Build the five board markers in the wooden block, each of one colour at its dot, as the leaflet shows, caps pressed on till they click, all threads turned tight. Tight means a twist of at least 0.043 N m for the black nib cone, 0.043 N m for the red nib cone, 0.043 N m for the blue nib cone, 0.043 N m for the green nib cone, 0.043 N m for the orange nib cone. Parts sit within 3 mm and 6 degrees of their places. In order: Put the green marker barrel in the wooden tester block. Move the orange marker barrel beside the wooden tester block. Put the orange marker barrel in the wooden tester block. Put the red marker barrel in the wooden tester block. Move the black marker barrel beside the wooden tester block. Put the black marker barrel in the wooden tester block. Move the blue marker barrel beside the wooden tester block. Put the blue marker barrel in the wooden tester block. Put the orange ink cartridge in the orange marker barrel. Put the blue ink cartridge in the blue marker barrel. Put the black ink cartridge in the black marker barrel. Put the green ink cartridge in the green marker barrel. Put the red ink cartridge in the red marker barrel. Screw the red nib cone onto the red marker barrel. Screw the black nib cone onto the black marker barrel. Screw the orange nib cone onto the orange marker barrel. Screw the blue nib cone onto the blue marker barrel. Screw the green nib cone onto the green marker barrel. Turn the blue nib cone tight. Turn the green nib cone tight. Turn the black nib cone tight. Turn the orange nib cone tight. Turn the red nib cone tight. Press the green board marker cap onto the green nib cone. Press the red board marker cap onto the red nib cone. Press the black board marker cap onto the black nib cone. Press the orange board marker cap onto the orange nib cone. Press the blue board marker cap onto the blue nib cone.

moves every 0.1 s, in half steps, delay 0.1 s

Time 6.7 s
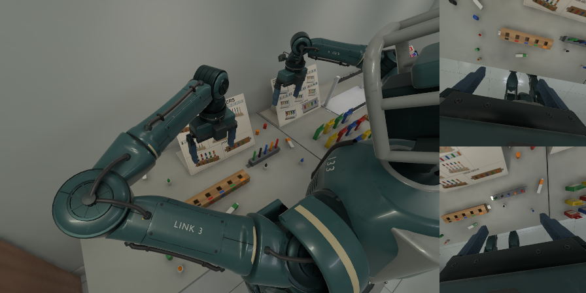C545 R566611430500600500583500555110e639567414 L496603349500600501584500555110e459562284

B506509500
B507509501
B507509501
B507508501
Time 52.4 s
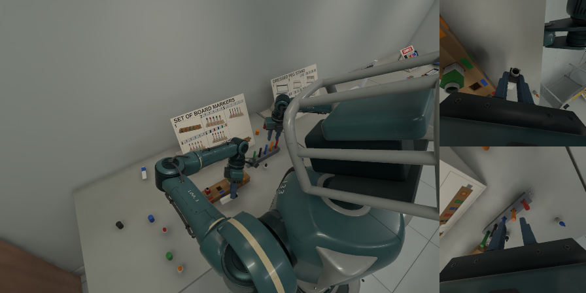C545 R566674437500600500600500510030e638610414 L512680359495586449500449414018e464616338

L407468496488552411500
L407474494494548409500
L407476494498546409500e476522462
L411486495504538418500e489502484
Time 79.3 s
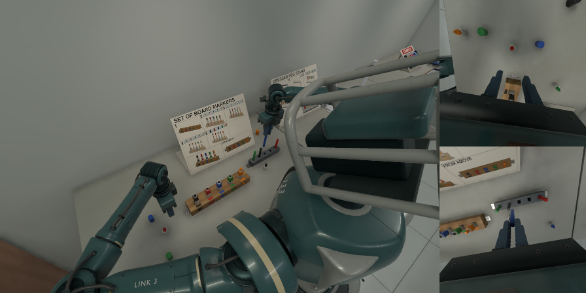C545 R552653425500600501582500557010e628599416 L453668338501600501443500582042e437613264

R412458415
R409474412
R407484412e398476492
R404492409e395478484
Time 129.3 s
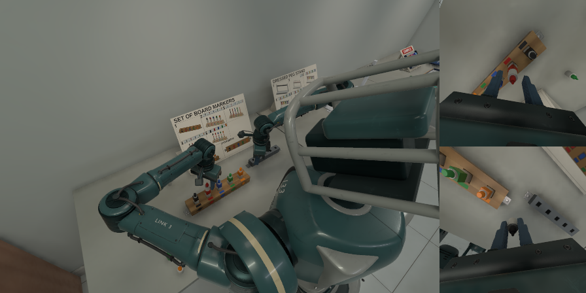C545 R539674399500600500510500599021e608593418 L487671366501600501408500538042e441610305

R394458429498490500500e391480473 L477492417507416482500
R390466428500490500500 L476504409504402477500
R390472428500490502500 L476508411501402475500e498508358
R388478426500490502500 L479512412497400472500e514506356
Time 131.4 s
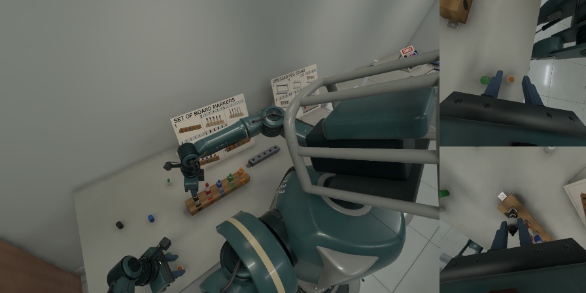C545 R474672356500600499491501600021e544602383 L467685297544585530558500418042e467607216

R500518500 L502532500500502502500
R498526500 L500548500
R500526500 L500556500502500502477
R500520500 L500548498
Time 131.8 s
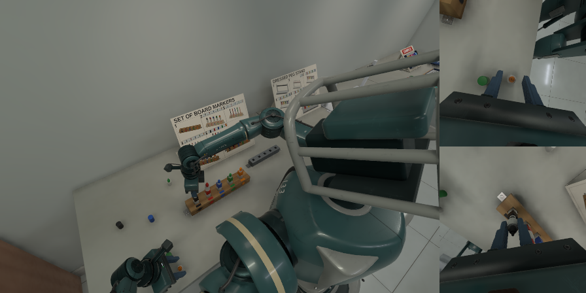C545 R474675356500600499491501600021e543604383 L467691297543585530557500418042e464608218

R500512500500506502500 L500530498500500500500
R500506500500532502500 L500514500
R500502502500564500500e497488495
R500502502500592498500
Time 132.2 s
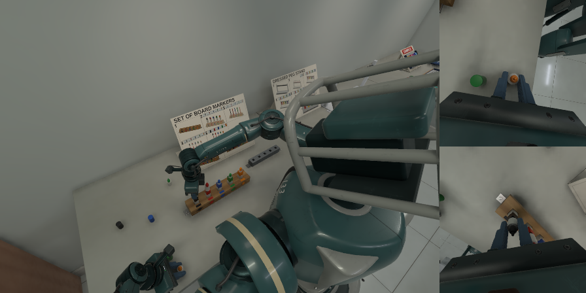C545 R474678356499600499501501600021e543605383 L467699297543585531557501418021e461608221

R500502500500606500500
R500502500500612500500
R500502500500614500500
R500502500500616500500
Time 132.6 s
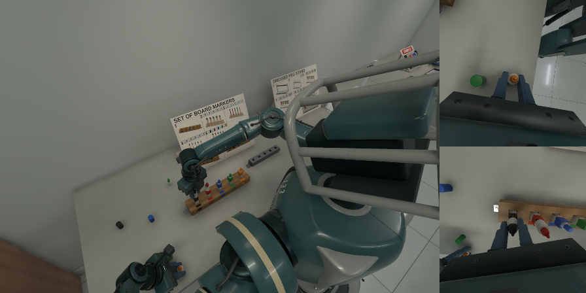C545 R474678356499600500568501573021e543602382 L467699297543585531557501418021e461608221

R500502500500616500500
R500502500498616500500e500502502
R500502500498614500500
R500502500500614500500
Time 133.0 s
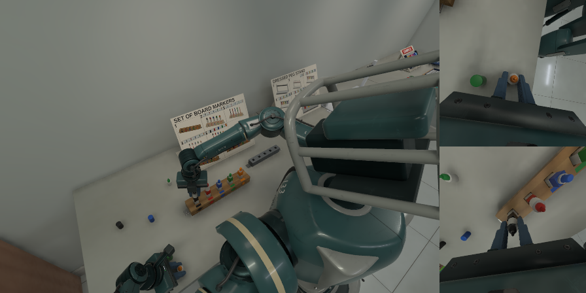C545 R474678356500600500600500497021e543601381 L467699297543585531557501418021e461608221

R500502500500616500500e498506500
R500502500500616500500
R500502500498614500500
R500502500500614500500e502500502
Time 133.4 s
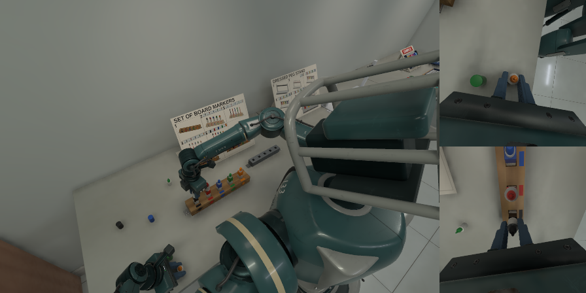C545 R475678356500600499564499423021e543601381 L467699297543585531557501418021e461608221

R500502500500614500500
R500502500500616500500
R500502500500616500500
R500502500500616500500e501506504
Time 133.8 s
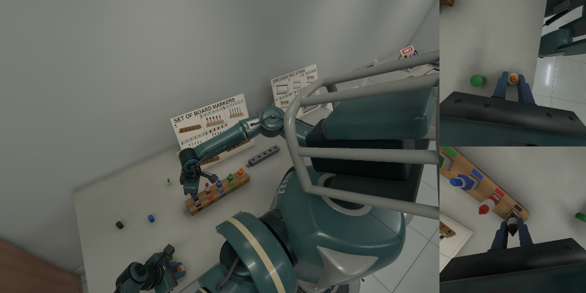C545 R475678356500600499486499401021e543601381 L467699297543585531557501418021e461608221

R498502500500616500500
R498502500500614500500
R500502500500614500500e500500500
R500502500500614500500e501510504
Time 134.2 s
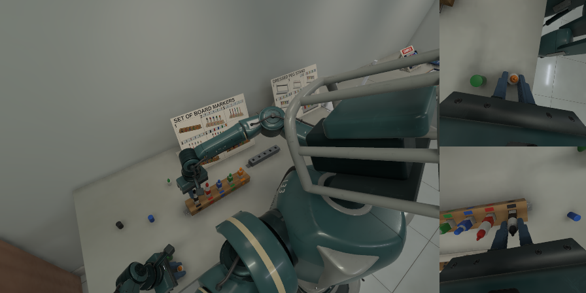C545 R474678356500600499416499445021e543600381 L467699297543585531557501418021e461608221

R498502500498616500500
R498502500498616500500
R498502500500614500500
R500502500500600500500
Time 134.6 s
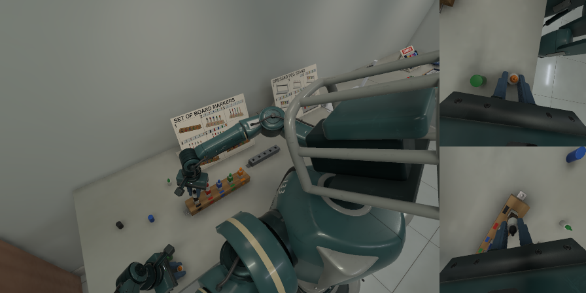C545 R474678356499600499404500527021e543600381 L467699297543585531557501418021e461609221

R500502500500584500500
R500502500500550500500
hold
hold
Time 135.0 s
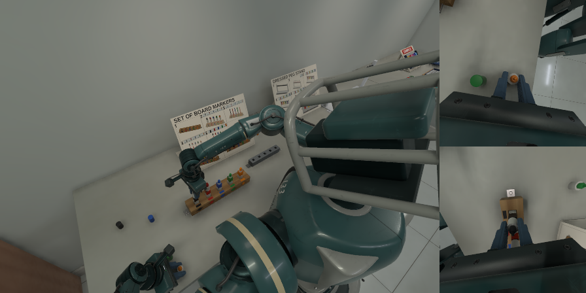C545 R474679356499600499434500576021e542598380 L467699297543585531557501418021e461608221

hold
R498500500500498500521
hold
hold
R500496500 L500500500
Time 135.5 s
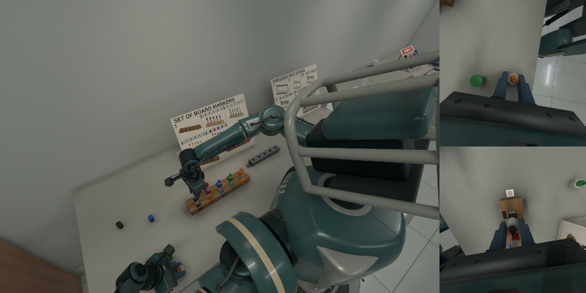C545 R474679356499600499435500576030e542598380 L467699297543585531557501418021e461609221

R500480500 L500486502
R504462501500496500500 L502466508498496500500
R523444512500486500500 L504438532493486504500
R548438525500476500500 L507422556487476505500e498502502
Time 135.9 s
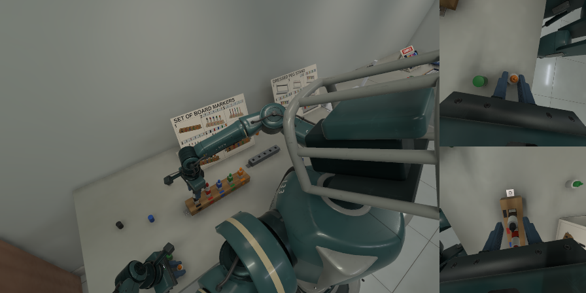C545 R474675356499600499434500575042e543596380 L467695298543585531558500419021e462608220

R577450540500468500500 L511424577483462505500e481510516
R598470550500462498500 L514434591481452508500
R606486552500460498500 L519448596481446508500
R609492554500458498500 L522454600483442507500
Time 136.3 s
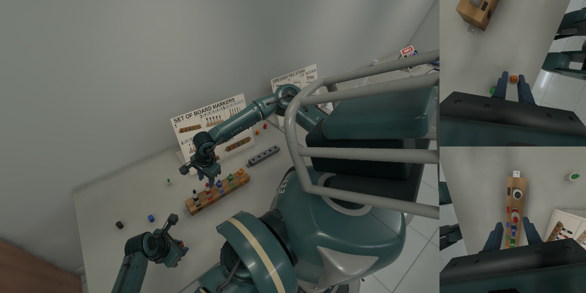C545 R489664364499600500420499559042e556585393 L470680312531590530577495436021e459609224

R611498556500458498500 L526458601485440507500
R613502557500460498500 L530462600487440509500
R615504557500460498500 L535464603491438508500
R615506557500458498500 L541466604494436509500e447494678
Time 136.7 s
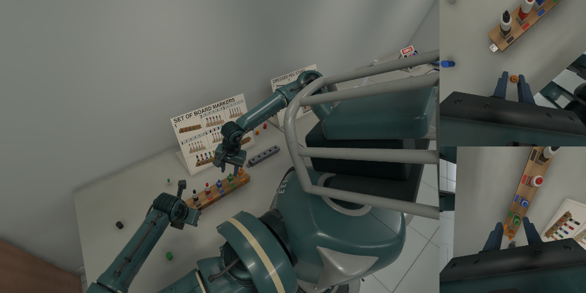C545 R512663375499600499406499533042e577581406 L476671333512595529596495474021e443612247

R620508560502456498500 L548470607496434511500
R622512561502454498500 L552472608500434510500
R622514561500454498500e636516516 L559476604504434509500
R620516560500456498500 L565480599508436511500
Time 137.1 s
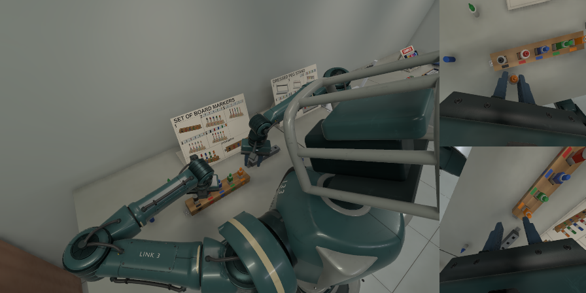C545 R537664388499600500400499501042e604583414 L486664356492596527598502521021e437610287

R620516558500456498500 L570482596511436512500
R620520558500456498500 L576488593515436513500
R620522560502456498500e642562466 L583494588517438513500e606488642
R620526560502456498500e637574450 L590504582521440512500e619472627
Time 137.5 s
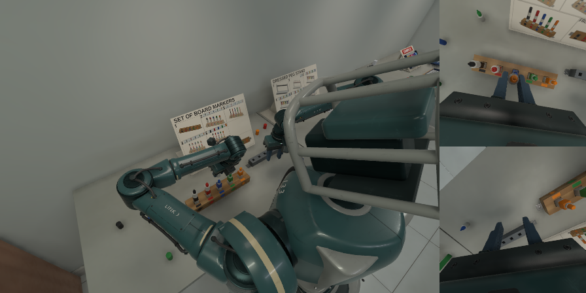C545 R563668400499600499405499469042e634590412 L500660376472593525577506563021e451608324

R620530560502454498500e626576436 L589518570521446512500e625462604
R618534560502456498500 L582538553518460511500e618484579
R613544555500458498500 L564548536513474506500
R600556550500462498500 L536544517
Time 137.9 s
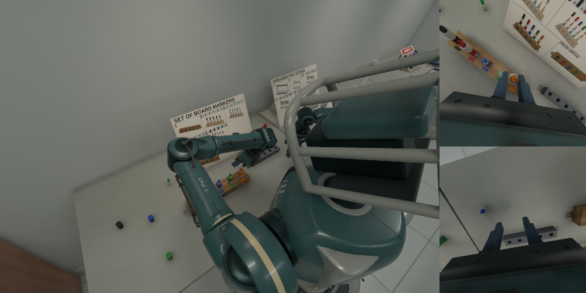C545 R588674413500600500420500440042e661605399 L519664391455586523547501588021e477603346

R575558538502468498500 L511532506502498500500
R541548520502480500500
R514530507
R503514504
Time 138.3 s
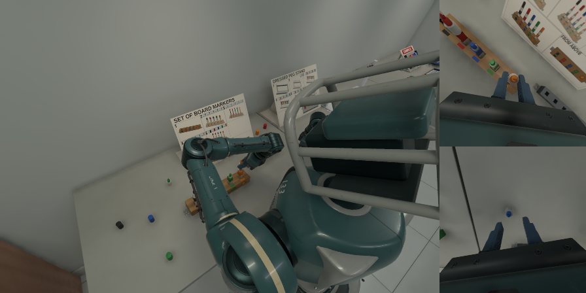C545 R604685421500600500435500424042e670612389 L524670393453585522542500591021e483607350

hold
R500500500
R500500500500498500500
hold
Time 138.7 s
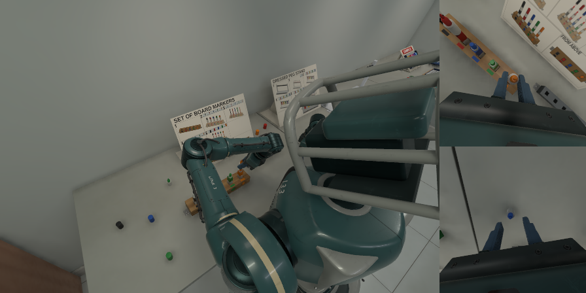C545 R604687421500600500436500423042e670612389 L524670393453585523542499591021e483607350

R500500500
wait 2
R506512499500502500500 L500510500
R512528498 L500520498
R512548500 L500526498502500500500
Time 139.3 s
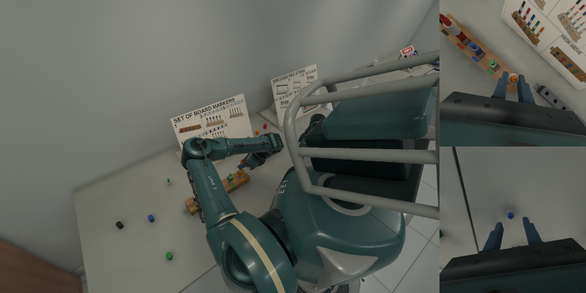C545 R605687421500600500436500423042e670612389 L524671393453585523542499591021e483608350

R506560501500500500477 L500526500
R500550500 L500522500
R500532498 L500514500
R500514500
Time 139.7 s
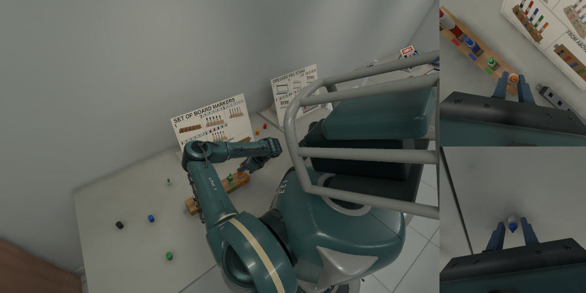C545 R606698421500600500436500423030e669612391 L524676393453585523542499591021e483611350

L500504500
R500504500
hold
hold
L500504500498500500521
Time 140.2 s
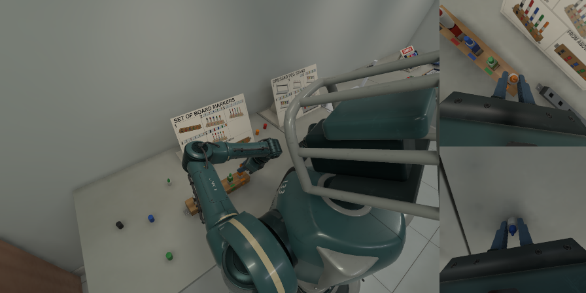C545 R606699421500600501436500423021e668612392 L524677393453585524542498591021e483611350

R500500500 L500502500
R498486500
R491466498500494500500 L502494500
R469440488500472500500 L500480500
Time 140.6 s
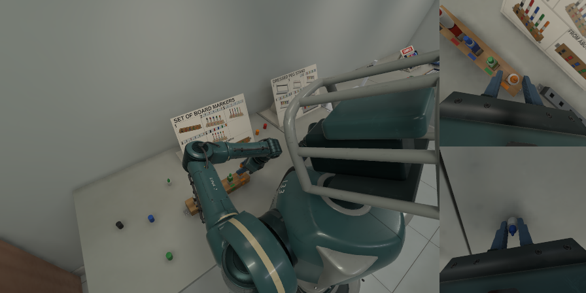C545 R606698421500600500436500423021e669612392 L524677393453585523542499591042e483611350

R446424476500446498500 L496466499
R426426468500422498500 L471456498500498498500
R420442465500406498500 L442456497499498494500
R415454464500398500500 L411474493497494486500
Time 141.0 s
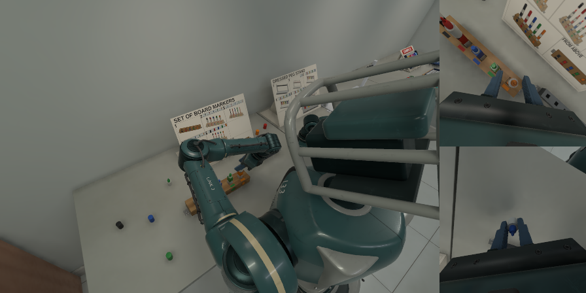C545 R594683416501600501475501403021e666610395 L520669392454586523542499591042e481608349

R411458461498396500500 L388494490496492478500e398492428
R408464459498396498500 L376510490493490475500
R409468461500398500500 L378514490493488475500
R408472459500396500500 L378516490493488475500
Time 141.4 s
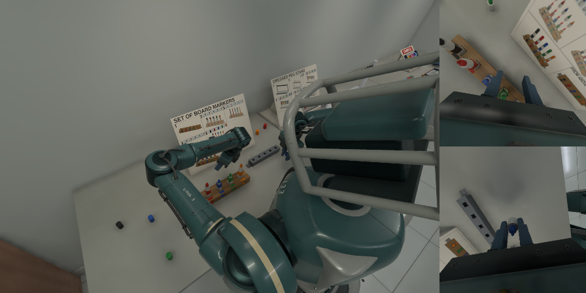C545 R575675407501600500550500413021e651604407 L496668391466593517536496593042e461606335

R408474459498396500500e398468539 L377520488491488475500
R406476459498396500500e396468531 L377522488491488475500
R404478460500396500500 L380524489491488475500
R406482459500398500500 L380528489491488477500
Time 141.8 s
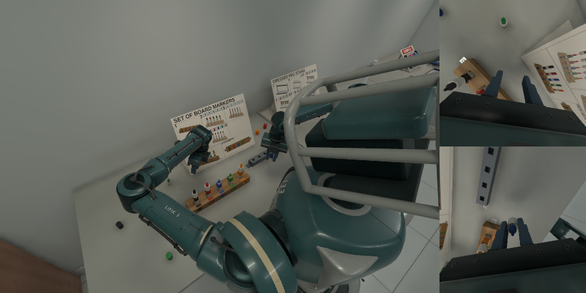C545 R555669399500600500596500472021e629598416 L470672389483598509527496596042e447610319

R406484459498398500500 L382532489491488477500
R406486459498398500500e396492500 L392540489492490481500
R406488457500396500500e395494492 L405546492493492485500
R404490458500396502500e397500486 L440544496
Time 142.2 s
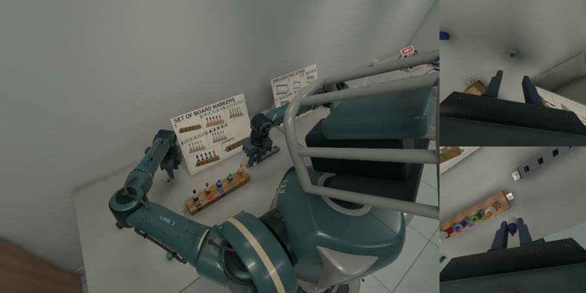C545 R535666390501600500589499546021e606595418 L446680387499600501519499598042e444616312

R404494458498396502500e402506481 L473534499
R406498459500398500500 L494516499
R404504458500398500500
R404516458500412502500 L500500500500500500500
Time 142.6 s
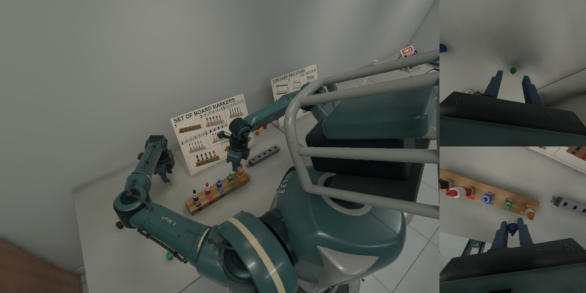C545 R514665381500600500532500595021e584596414 L440686387501600500518500598042e445619313

R413528462500434502500
R442532475500462502500
R473530489
R494520499500498502500
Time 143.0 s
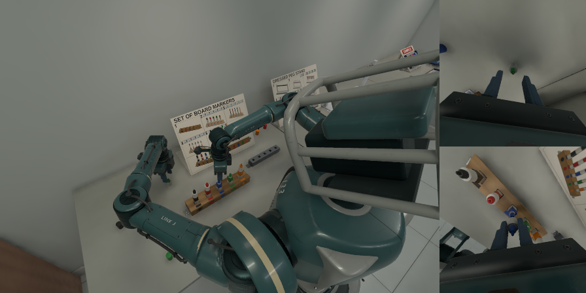C545 R499670373500600499492501600021e567602407 L440686387501600500518500598042e445619313

hold
hold
hold
hold
R500508502 L498516500
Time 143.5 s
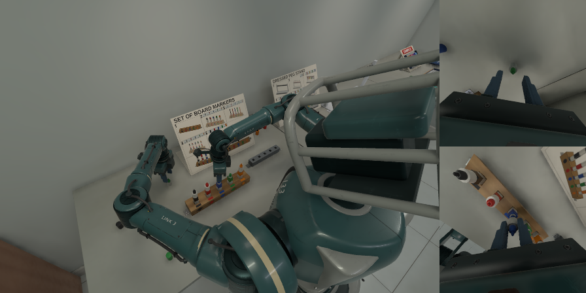C545 R499672374499600499492501600021e566603406 L440686387501600500518500598042e445619313

R500518502500500498500 L498532500502498500500
R500524502 L498550500
R500524500 L498556500502500500477
R500518500 L500548500e506514509
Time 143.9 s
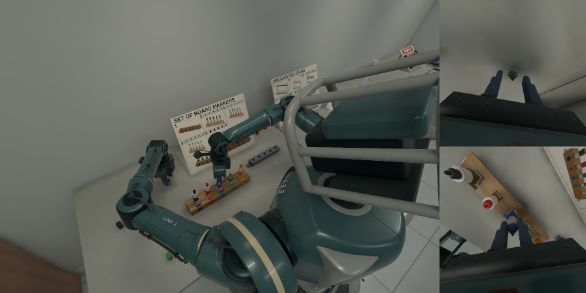C545 R499676374500600499492501600021e566605406 L439693387501600501517499599042e445622313

R500514500500506500500 L500532500e504508509
R500506500500532500500 L500512500500500502500
R500502500500564500500
R500502500500590500500e498492498 L500504500
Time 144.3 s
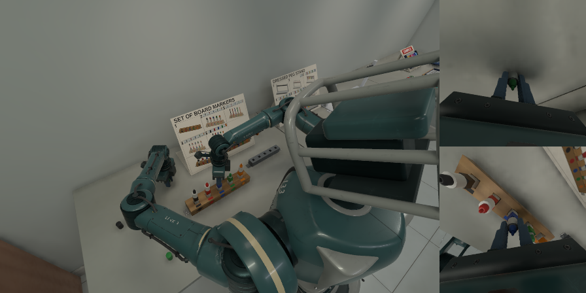C545 R499678374500600499508501600021e566607406 L440699387500600501517499599021e446625314

R500502500500606500500
R500502500500612500500
R500502502500612500500
R500502502500612500500
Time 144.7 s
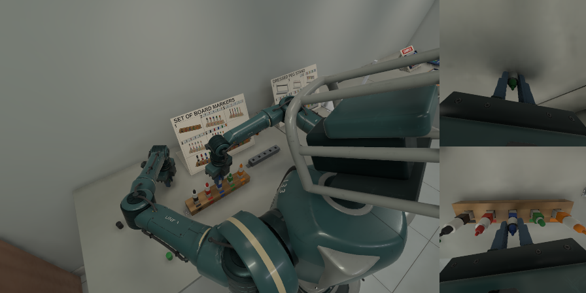C545 R499678374500600499575501566021e565605406 L440699387500600501517499599021e446624315

R500502500500614500500e500490498
R500502500500614500500
R500502500500614500500
R498502502500614500500
